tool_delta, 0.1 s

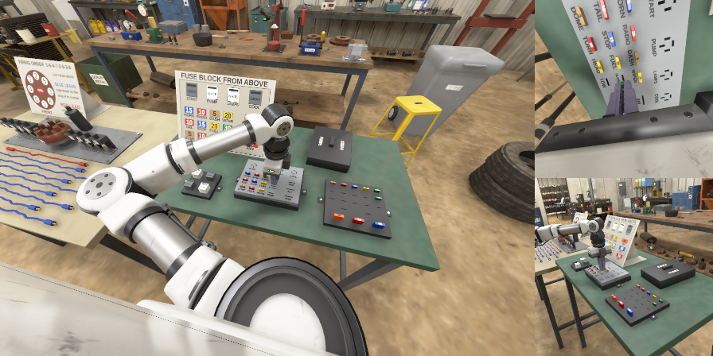R 24 465 378, 0 100 0, 24 0 97, 4. Base. Camera 542, 0 77 64, 100 0 0

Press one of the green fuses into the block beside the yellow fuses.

R504500511500500500496 B500500500
